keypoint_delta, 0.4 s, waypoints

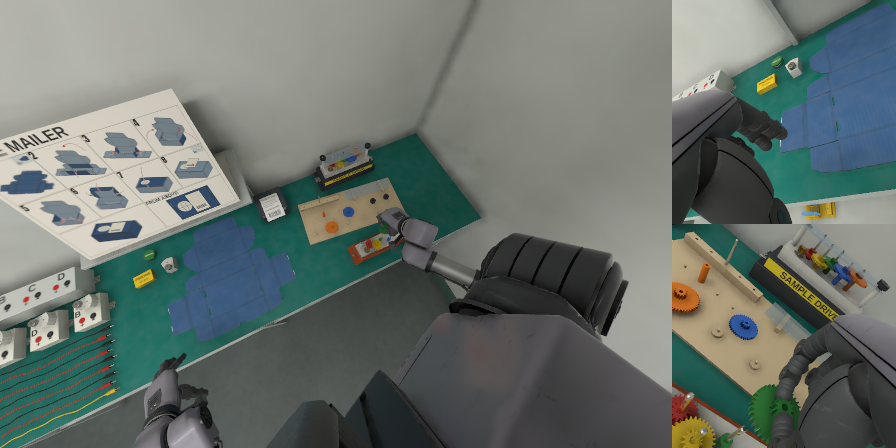R 189 811 300, 0 100 0, -44 0 90, 2, tips 15 32 108, 22 55 110, 5 45 62, -12 43 56, -28 40 51. L -397 723 -166, 0 100 0, 74 0 -67, 96, tips 15 12 123, 26 -105 124, 5 -106 125, -16 -106 122, -40 -102 103. Base. Camera 1729, 0 93 36, 100 0 0

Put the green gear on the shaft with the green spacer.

R496502481499499503503500495t502508498i499492495r500500500l500500500 L500500500 B500500500
